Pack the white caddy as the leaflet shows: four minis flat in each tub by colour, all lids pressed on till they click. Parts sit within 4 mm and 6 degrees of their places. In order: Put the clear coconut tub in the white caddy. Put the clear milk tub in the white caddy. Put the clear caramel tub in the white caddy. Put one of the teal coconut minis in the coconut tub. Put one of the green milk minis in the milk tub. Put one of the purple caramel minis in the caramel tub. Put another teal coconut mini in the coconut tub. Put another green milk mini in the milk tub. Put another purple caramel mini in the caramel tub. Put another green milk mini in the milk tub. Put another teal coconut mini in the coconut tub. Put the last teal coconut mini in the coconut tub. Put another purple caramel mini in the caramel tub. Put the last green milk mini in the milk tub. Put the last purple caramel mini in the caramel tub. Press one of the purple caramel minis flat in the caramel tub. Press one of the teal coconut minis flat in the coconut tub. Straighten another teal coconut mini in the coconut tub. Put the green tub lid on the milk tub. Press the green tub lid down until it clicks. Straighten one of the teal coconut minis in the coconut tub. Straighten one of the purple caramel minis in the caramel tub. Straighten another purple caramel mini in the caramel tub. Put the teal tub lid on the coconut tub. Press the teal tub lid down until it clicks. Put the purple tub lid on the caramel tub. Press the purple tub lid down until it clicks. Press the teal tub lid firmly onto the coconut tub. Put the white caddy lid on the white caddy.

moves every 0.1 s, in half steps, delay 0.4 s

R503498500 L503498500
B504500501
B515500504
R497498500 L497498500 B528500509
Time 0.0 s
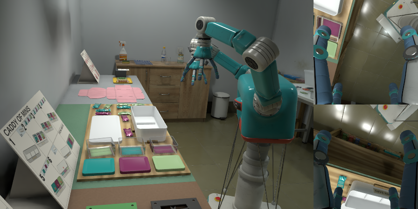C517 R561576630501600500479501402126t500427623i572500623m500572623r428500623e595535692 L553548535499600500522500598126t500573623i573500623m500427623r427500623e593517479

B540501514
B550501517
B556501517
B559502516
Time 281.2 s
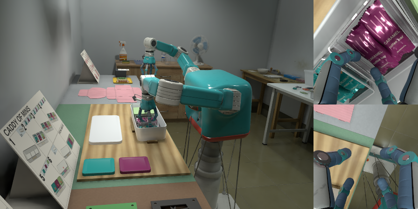C517 R491580689500600500596500473063t500461623i538500623m500538623r461500623e547547731 L496616563504599510484491598126t500596608i520500623m500406610r480500623e516558488

L501486501
L500484508
L497484517497498500500r500500499
L497484523496498499500
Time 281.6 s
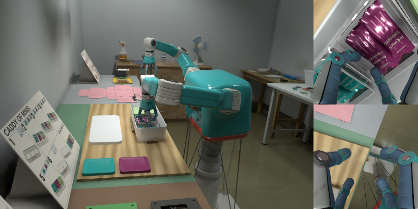C517 R491580689500600500596500473063t500461623i538500623m500538623r461500623e547547731 L496616563504599510484491598126t500594609i520500623m500406610r480500623e516558488

L497484523
L499484521497500500500
L499486518497500500500
L499490513
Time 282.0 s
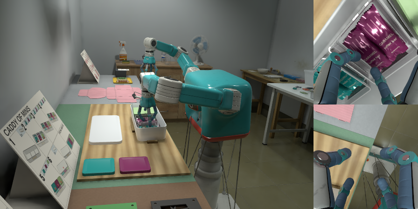C517 R491580689500600500596500473063t500461623i538500623m500538623r461500623e547547731 L495613565504600509483492598126t500594609i520500623m500406610r480500623e515556490

hold
hold
hold
L503506500
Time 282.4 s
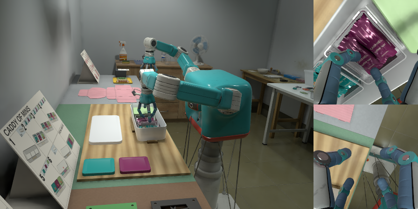C517 R491580689500600500596500473063t500461623i538500623m500538623r461500623e547547731 L495611570505600507483494598126t500594609i520500623m500406610r480500623e514555496

L501514499
L500516500
L501514501
L501512501
L503510500
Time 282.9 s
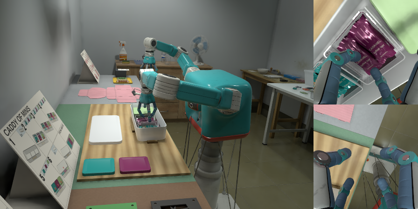C517 R491580689500600500596500473063t500461623i538500623m500538623r461500623e547547731 L495611570504600507483494598126t500594609i520500623m500406610r480500623e513555496

hold
L503504500499500499500i501500500
Li502500501r500500501
Li503500501r501500501
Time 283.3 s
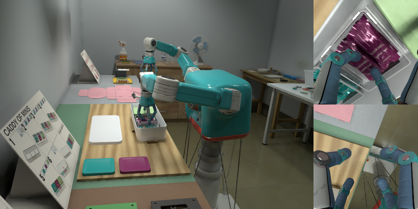C517 R491580689500600500596500473063t500461623i538500623m500538623r461500623e547547731 L495615570505600507483494598126t500594609i520500623m500406610r480500623e513557496

L503502500i504500502r501500502
hold
L503504497i503500503r499500502
L501504496r497500501
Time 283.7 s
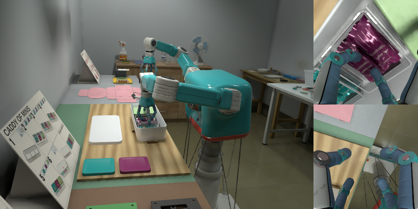C517 R491580689500600500596500473063t500461623i538500623m500538623r461500623e547547731 L495615570505600506483494598126t500594609i520500623m500406610r481500623e513557497

L501504493
Li500500499r498500499
L501504493r498500498
L501504493i502500498r497500498
Li503500499
L503500494i505500501r498500500
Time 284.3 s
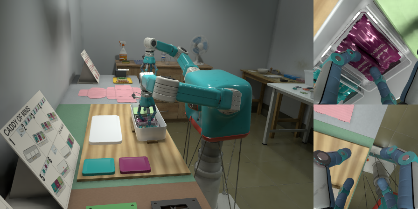C517 R491580689500600500596500473063t500461623i538500623m500538623r461500623e547547731 L495615569504600507483494598126t500594609i519500624m500406610r481500624e513557496

Li506500503r499500502
hold
L501500499i500500502r502500502
Li498500502r504500502
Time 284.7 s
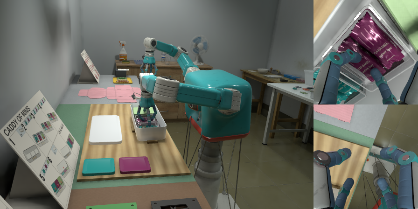C517 R491580689500600500596500473063t500461623i538500623m500538623r461500623e547547731 L495615568505600506483495598126t500594609i519500621m500406610r479500621e513557495

Li496500501r505500501
Li496500501
L500504497r505500499
L499504496i499500500r503500498
